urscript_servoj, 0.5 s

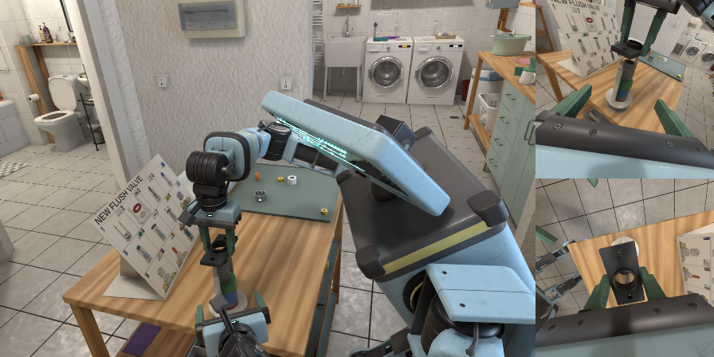R joints 141 13 -88 84 -72 98 -4, 506 -18 1024, 0 1 -100, 97 -23 0, 51. L joints 125 68 -99 127 -45 18 -50, 468 114 978, 28 -91 -30, -95 -30 2, 110. Torso joints 338. Base. Camera 327 641 1553, 7 -88 -47, -100 -5 -6
servoj([2.4621, 0.2324, -1.5352, 1.4697, -1.2547, 1.7048, -0.0695]) # right
rq_move(137) # right
servoj([2.1810, 1.1917, -1.7339, 2.2223, -0.7841, 0.3104, -0.8687]) # left
rq_move(0) # left
set_torso([0.338])
set_base([0.000, 0.000, 0.0000])

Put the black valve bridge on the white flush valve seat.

servoj([2.4515, 0.2427, -1.5411, 1.4892, -1.2638, 1.6908, -0.0551]) # right
rq_move(163) # right
set_base([0.000, 0.000, 0.0001])
